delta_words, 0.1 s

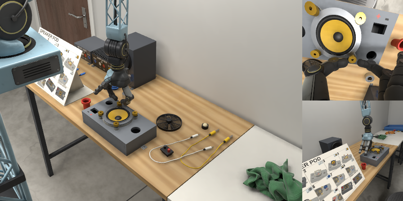R -146 889 1255, -1 100 -1, -78 -1 63, 24, tips 0 -24 158, 30 125 157, 0 22 160, -30 125 157. Base. Camera 996, 0 58 82, 100 0 0

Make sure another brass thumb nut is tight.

R down 6 tipaway 0 close 7t500505500i500500500m500495500r500500500 B500500500
